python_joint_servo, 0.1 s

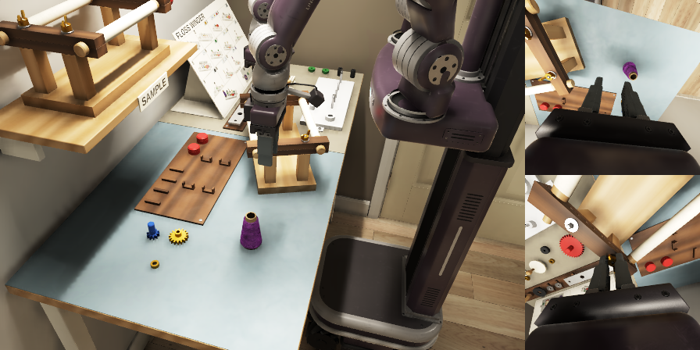R joints -25 25 37 78 0 40 39, 451 -10 155, 1 1 -100, 25 97 1, 15. L joints 30 14 20 117 0 30 -30, 338 350 199, 0 0 -100, 0 100 0, 36. Torso joints 735. Base. Camera 177 1026 700, 19 -76 -63, -97 -26 1
right.servo_j([-0.428, 0.430, 0.643, 1.359, -0.001, 0.693, 0.682])
right.gripper.move(0.015)
left.servo_j([0.521, 0.241, 0.341, 2.034, -0.006, 0.526, -0.517])
left.gripper.move(0.036)
torso.move(0.735)
base.move(0.000, 0.000, 0.000)

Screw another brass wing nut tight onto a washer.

right.servo_j([-0.428, 0.432, 0.641, 1.362, -0.001, 0.689, 1.179])
right.gripper.move(0.009)
